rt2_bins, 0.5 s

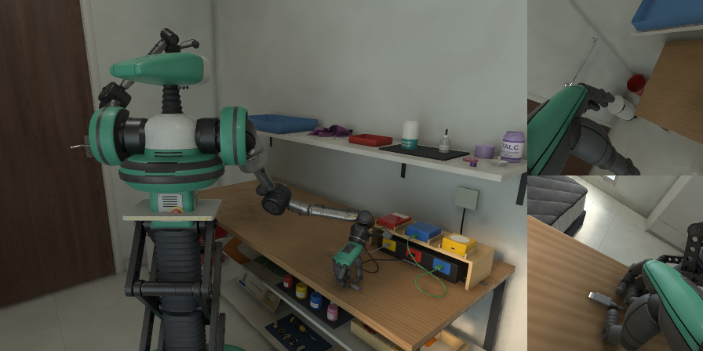R -115 -578 0, -13 -9 -99, -55 84 -1, 12, tips 17 28 106, 17 67 108, 7 44 74, -10 40 66, -21 39 60. L 484 77 625, 0 0 -100, -100 0 0, 96, tips 15 12 123, 21 -106 124, 4 -106 125, -13 -107 122, -28 -104 102. Base. Camera -1097 -319 636, 97 2 -26, 2 -100 -1

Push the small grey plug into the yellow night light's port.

0 128 128 125 128 128 128 222 128 128 128 128 128 128 128 128 128 128 128 128 128 128 128 128 128 128 128 128 128 0 128 128 128 128 128 128 128 128 128 128 128 128 128 128 128 128 128 128
